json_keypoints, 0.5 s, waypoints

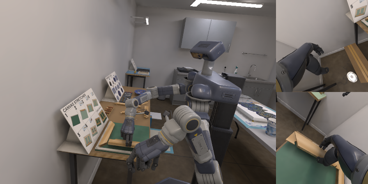R 414 242 58, -1 3 -100, -19 98 3, 34, tips 15 20 124, 23 69 125, 6 70 125, -10 43 56, -22 42 51. L 270 554 212, 1 0 -100, -92 -39 -1, 58, tips 15 -10 125, 23 -83 125, 7 -83 125, -10 -40 66, -22 -39 59. Base. Camera 216 971 626, 22 -93 -31, -96 -26 9
{"right": {"points": [414.7, 238.5, 177.9, 419.0, 215.2, 57.2, 409.0, 268.5, 58.7], "thumb": [14.5, 20.2, 124.1], "index": [23.4, 69.5, 125.4], "middle": [5.7, 69.7, 125.0], "ring": [-10.0, 43.3, 55.9], "little": [-21.7, 41.7, 51.2]}, "left": {"points": [268.7, 554.2, 332.1, 233.7, 538.7, 211.8, 305.6, 569.0, 212.4], "thumb": [15.3, -10.1, 124.6], "index": [23.2, -82.9, 125.5], "middle": [6.6, -83.2, 125.4], "ring": [-9.9, -40.1, 66.1], "little": [-21.5, -38.8, 59.5]}, "base": [0.0, 0.0, 0.000]}

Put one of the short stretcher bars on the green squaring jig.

{"right": {"points": [414.7, 237.0, 167.7, 417.9, 221.4, 47.1, 410.6, 260.3, 48.4], "thumb": [16.5, 44.9, 117.4], "index": [22.1, 57.2, 122.3], "middle": [5.4, 58.6, 121.0], "ring": [-10.1, 43.6, 55.6], "little": [-21.4, 41.7, 51.2]}, "left": {"points": [269.0, 553.3, 332.3, 233.8, 537.8, 212.1, 306.1, 568.3, 212.6], "thumb": [15.2, -10.3, 124.6], "index": [23.2, -83.1, 125.5], "middle": [6.6, -83.4, 125.4], "ring": [-9.9, -40.1, 66.2], "little": [-21.3, -38.8, 59.5]}, "base": [0.0, 0.1, 0.000]}
